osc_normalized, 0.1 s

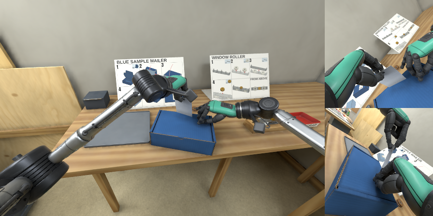R 583 -114 86, 20 49 -85, 29 80 53, 0, tips 14 47 122, 22 51 126, 4 51 126, -12 47 122, -28 90 109. L 603 -27 186, 45 -23 -86, -78 38 -51, 0, tips 15 -40 124, 24 -51 125, 6 -51 125, -10 -43 56, -22 -42 51. Base. Head 5 24. Camera 159 8 421, 84 8 -54, 9 -100 -1

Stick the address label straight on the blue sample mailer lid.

[0.007, -0.003, -0.001, 0.000, 0.000, 0.000, 1.00, 0.000, 0.000, 0.000, 0.000, 0.000, 0.000, 0.000, 0.000, 0.000, 0.000, 0.000, 0.000, 0.000, 0.000, 0.000, -0.004, -0.006, -0.001, -0.012, -0.030, 0.021, 1.00, 0.000, 0.000, 0.000, 0.000, 0.000, 0.000, 0.000, 0.000, 0.000, 0.000, 0.000, 0.000, 0.000, 0.000, 0.000, 0.000, 0.000, 0.000, 0.000, 0.000]
